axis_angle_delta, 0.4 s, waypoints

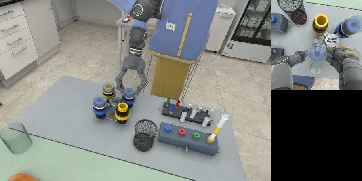R 733 -86 1018, 29 5 -95, 22 -98 1, 50, tips 0 -36 176, 15 36 177, -15 36 178. Base. Camera 1322 144 1549, -73 -25 -64, -39 92 9

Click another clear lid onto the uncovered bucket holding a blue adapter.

position: 0.0 0.0 -0.8; rotation: 0.78 -0.06 -0.62 0.3; gripper: 3.6; thumb: 0.0 2.4 -0.7; index: 0.0 -2.0 -0.5; middle: 0.0 -2.0 -0.5
base: 0.0 0.0 0.0
